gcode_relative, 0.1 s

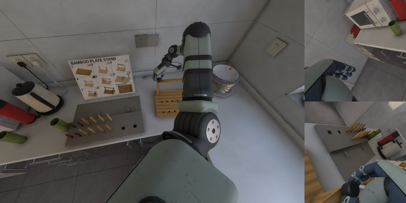R 417 -473 988, 0 0 -100, 40 91 0, 22, tips 12 22 104, 20 56 105, 5 57 105, -8 34 54. L 411 454 1155, 0 0 -100, -82 -58 -1, 81, tips 13 10 103, 18 -89 104, 3 -89 105, -11 -90 102. Base. Head -48 56. Camera 101 -55 1501, 37 -41 -84, -74 -67 0

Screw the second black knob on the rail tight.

T1 G91 G1 X0.3 Y0.3 Z0.2 A-0.1 B-0.1 C-9.9 S6.6
T1 M100 (middle) -0.4 -1.1 -0.1
